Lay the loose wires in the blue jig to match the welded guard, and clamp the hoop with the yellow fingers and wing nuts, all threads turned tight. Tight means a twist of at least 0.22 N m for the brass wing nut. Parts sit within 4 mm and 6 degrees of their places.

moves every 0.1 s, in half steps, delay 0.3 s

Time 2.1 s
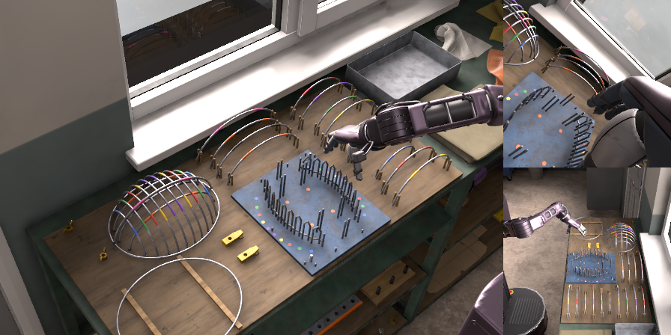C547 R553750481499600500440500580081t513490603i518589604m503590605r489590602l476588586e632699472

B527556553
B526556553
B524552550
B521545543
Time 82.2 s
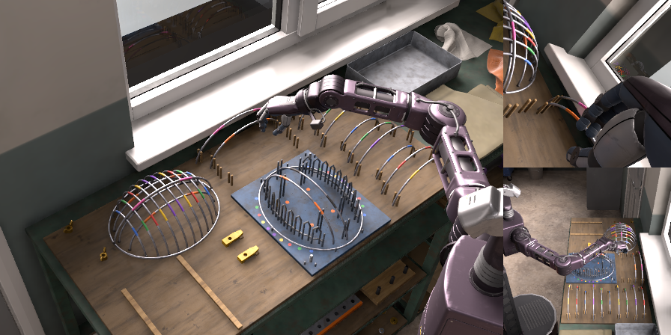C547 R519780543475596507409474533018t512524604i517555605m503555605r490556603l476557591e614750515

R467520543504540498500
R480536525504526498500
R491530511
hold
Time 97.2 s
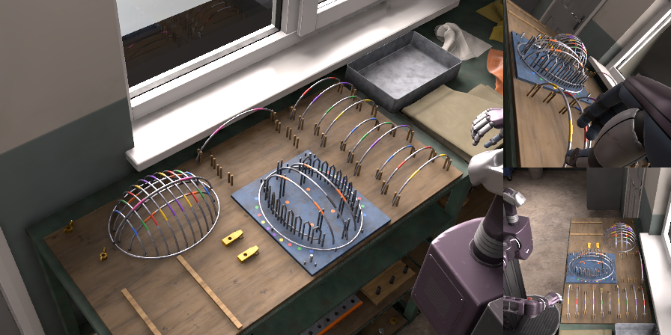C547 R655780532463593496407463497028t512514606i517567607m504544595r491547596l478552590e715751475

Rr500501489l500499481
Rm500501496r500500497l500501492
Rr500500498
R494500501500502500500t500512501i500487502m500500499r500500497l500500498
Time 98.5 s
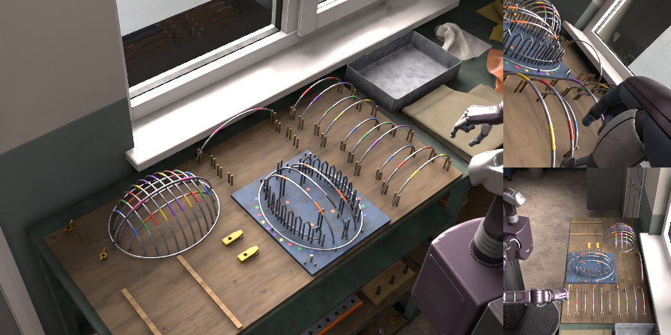C547 R640780537473596504410473533020t513516605i513560605m505537562r491533556l482533550e713751478

R418502523495556488500t499500500i500498500
R421514523497556487500t500502499i500497499e426486568
R431530521498548490500t499500500i499500500
R456544513501532493500t500502500i500498500
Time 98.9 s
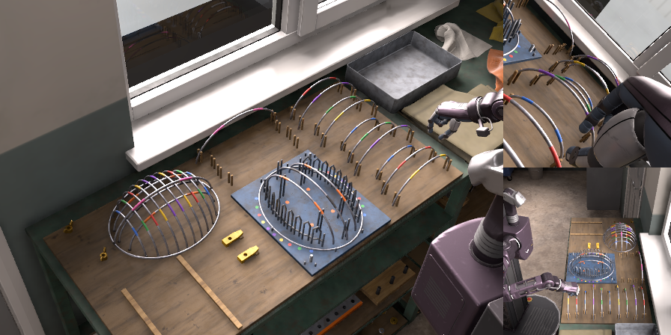C547 R624780542485598508427483566008t513524604i513552605m505537562r491533556l482533550e703749490

R479548506501516496500t500500501i500501500
R496532499t500503500i500498500
Rt500502500i500501500
R500500497500500500500
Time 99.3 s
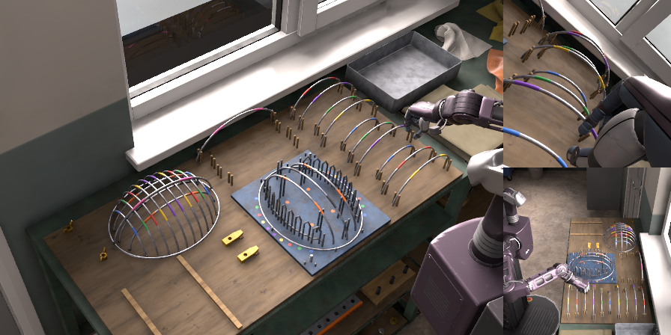C547 R613787546493599510447488584007t512525604i513551605m505537562r491533556l482533550e692750499

R498498499
hold
hold
hold
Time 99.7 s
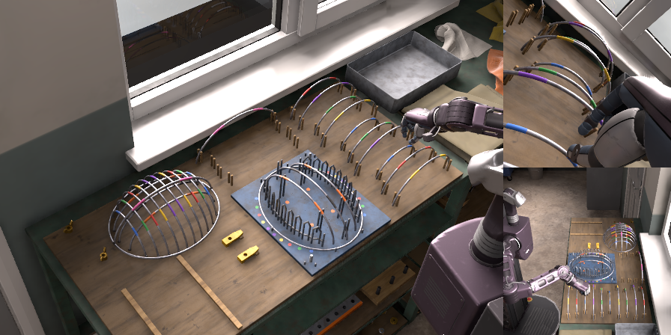C547 R613790546493599510448488584005t513526605i513552605m505537562r491533556l482533550e692751499

R497516497
R497534497
R497544497
R498540499
R498526499
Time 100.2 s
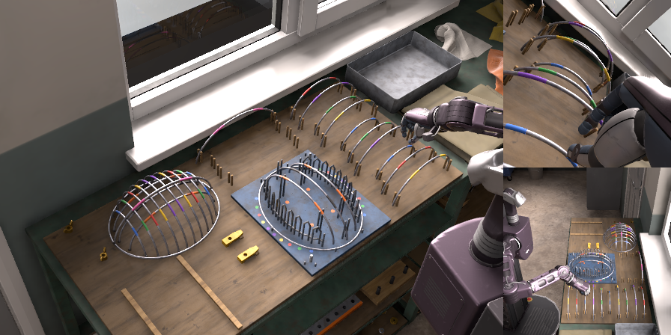C547 R612792546493599510448488584005t513527605i513552605m505537562r491533556l482533550e692752499

hold
hold
hold
hold
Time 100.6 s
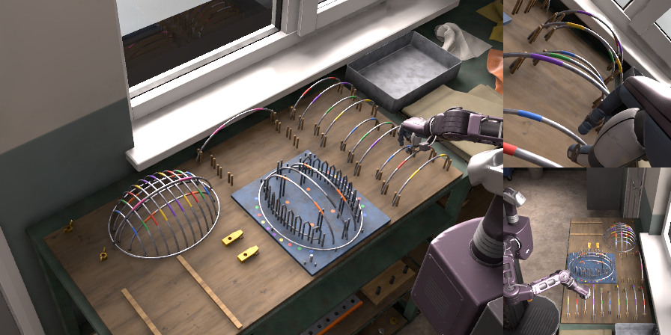C547 R612799546493599510448488584005t513527605i513552605m505537562r491533556l482533550e691754499

hold
R500498497
hold
R500498497
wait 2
Rt500505500i500496500
hold
Rt500505500i500496500
Rt500505500i501496500
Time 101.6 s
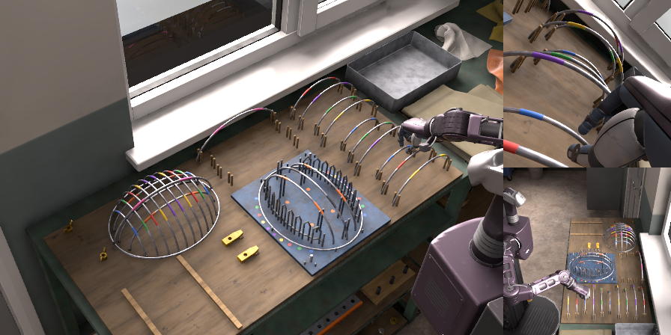C547 R612799546493599510448488584004t513527605i513551605m505537562r491533556l482533550e692754499

Rt500505500i501496500
Rt500502500i500498500
Rt501505498i501495498m500500499r500500499l501500499
Rt501506497i501494497m500500497r500500497l501500498
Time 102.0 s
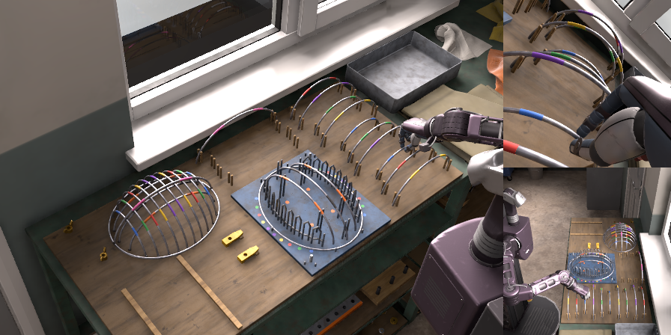C547 R613799546493599510448488584000t513533605i514548606m505537562r491533556l482533550e692754499

Rt501508497i501492497
Ri501493498m500500497l500500498
Rm500500497r500500498l500500498
Rr500500498
hold
Rm500500498r500501498l500501499
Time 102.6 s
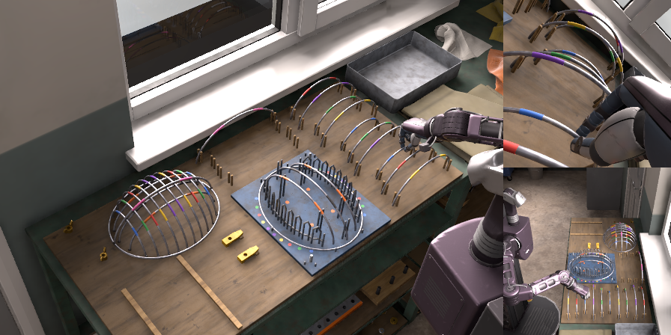C547 R613799546493599510448488584000t513533604i514547606m505537558r492533552l482533547e692754499

R498494499
R498486499
R498470499
R500454497
R500448497
R498452499
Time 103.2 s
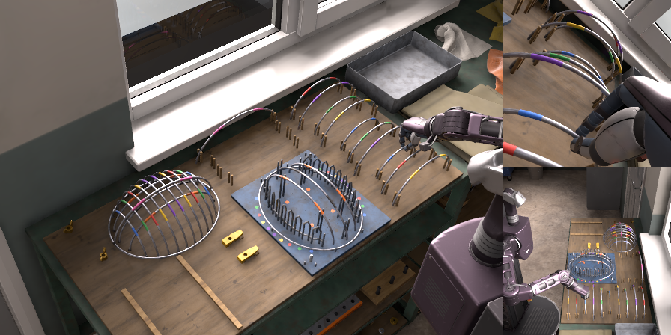C547 R612797546493599510448488584000t513533604i514547606m505537556r492534550l482534546e692753499

R498466499498500499500
hold
hold
hold
